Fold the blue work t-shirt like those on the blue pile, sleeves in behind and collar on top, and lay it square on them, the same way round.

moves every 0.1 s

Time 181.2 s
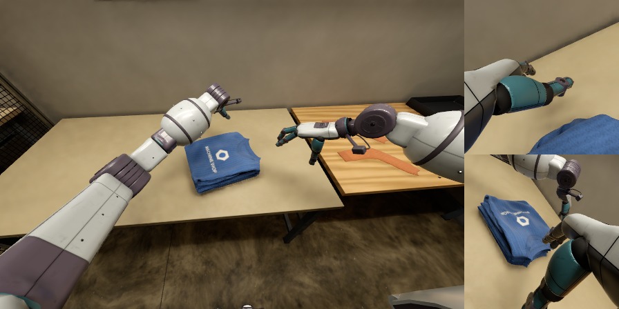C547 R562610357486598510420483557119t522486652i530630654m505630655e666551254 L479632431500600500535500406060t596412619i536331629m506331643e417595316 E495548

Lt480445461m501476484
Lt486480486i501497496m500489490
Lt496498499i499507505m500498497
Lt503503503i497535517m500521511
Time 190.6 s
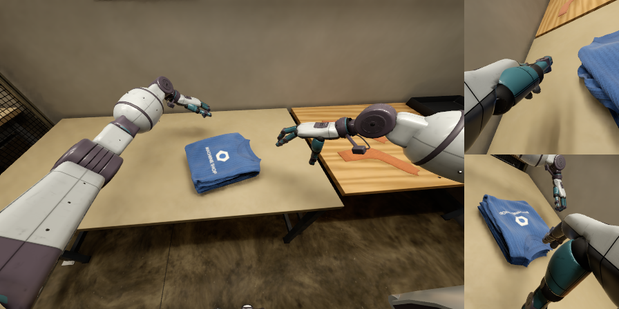C547 R562610357486598510420483557119t522486652i530630654m505630655e666551254 L449632440507600504413508451000t583382598i533400630m507395638e402581318 E495548

L489497499500515500500
L491498499500513499500
L492499500500510500500
L495499500500508500500
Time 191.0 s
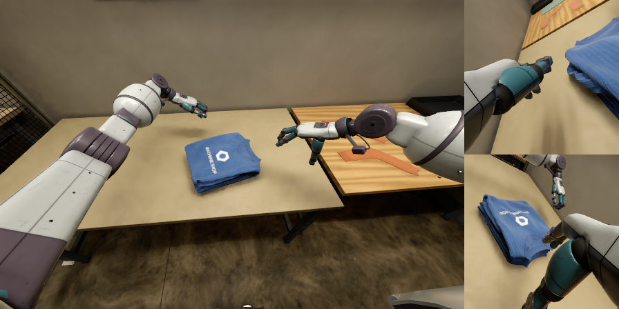C547 R562610357486598510420483557119t522486652i530630654m505630655e666551254 L445631440509600504406510468000t583382598i533400630m507395638e408575323 E495548

L497500499500505501500
L498500499500503501500
hold
hold
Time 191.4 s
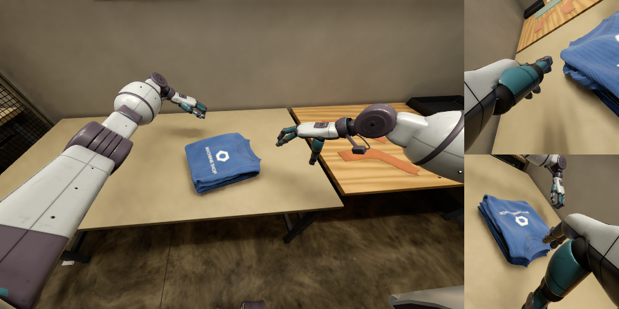C547 R562610357486598510420483557119t522486652i530630654m505630655e666551254 L444631439508600503404509474000t583382598i533400630m507395638e410572324 E495548

hold
B501500500
B510499500
B525497499
B539494498
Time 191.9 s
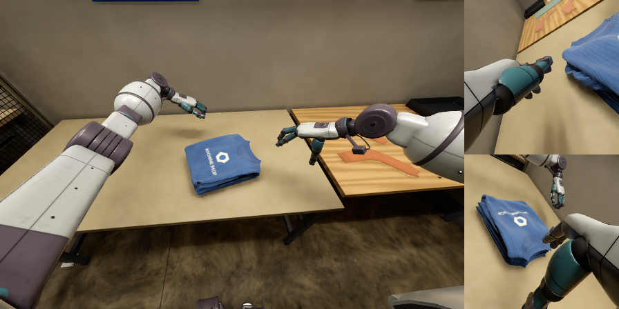C546 R562609358486598511420482557119t522486652i530630654m505630655e667551257 L444629440508600504404509474000t583382598i533400630m507395638e410573327 E495548

B545493498
B541494499
B527497499
hold
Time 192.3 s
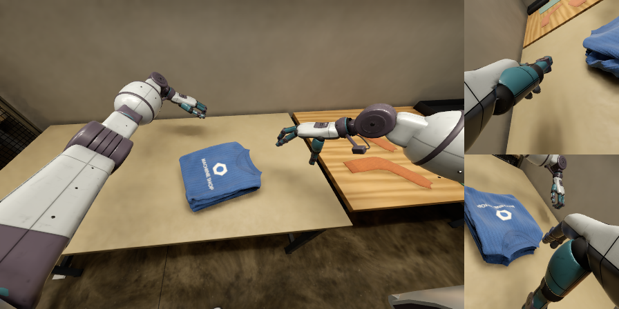C548 R562611356486599509420483557119t522486652i530630654m505630655e666551251 L444632438508600502404508474000t583382598i533400630m507395638e410572321 E495548

hold
hold
hold
hold
